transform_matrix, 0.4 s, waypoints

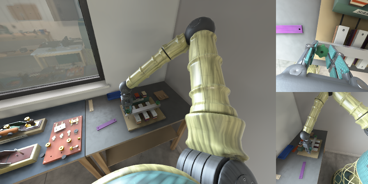R 628 -283 114, 0 0 -100, -30 -95 0, 36. Base. Camera 121 -48 758, 65 -43 -63, -55 -83 0
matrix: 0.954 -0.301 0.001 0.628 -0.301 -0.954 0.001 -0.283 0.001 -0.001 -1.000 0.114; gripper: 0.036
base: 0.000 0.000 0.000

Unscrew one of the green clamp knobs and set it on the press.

matrix: 0.972 -0.234 -0.004 0.629 -0.234 -0.972 -0.006 -0.284 -0.002 0.007 -1.000 0.112; gripper: 0.050
